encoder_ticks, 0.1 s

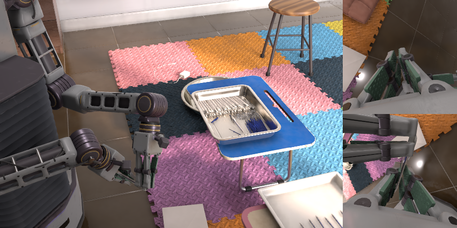R joints 38 14 -64 86 53 -63 -117, 503 144 415, 6 53 -85, -11 -84 -53, 8. L joints 9 3 1 94 35 -90 2, 571 154 418, 19 -54 -82, -9 -84 53, 9. Torso joints 15. Camera 1121 -551 1252, -45 70 -56, 86 52 -3
2476,2203,1315,3024,2655,1332,718,8,2154,2077,2055,3119,2447,1019,2068,9,15

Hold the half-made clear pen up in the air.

2476,2203,1315,3023,2656,1333,715,0,2153,2077,2055,3120,2447,1019,2068,24,15
